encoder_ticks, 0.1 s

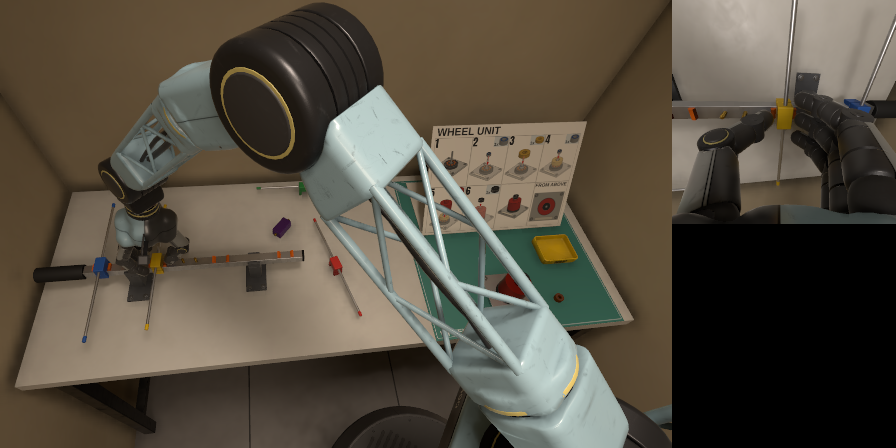R joints 10 52 6 87 1 35 -45, 840 -55 109, 11 8 -99, 78 61 14, 28, tips 0 -27 177, 30 21 177, 0 24 179, -30 22 178. Torso joints 633. Base. Camera 314 187 929, 23 -53 -81, -87 -49 8
2163,2641,2119,3040,2058,2448,1536,28,0,-27,177,30,21,177,0,24,179,-30,22,178,633,0,0,2048

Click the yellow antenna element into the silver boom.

2163,2642,2119,3040,2058,2449,1536,29,0,-27,176,30,25,178,0,25,178,-30,24,178,633,0,0,2048
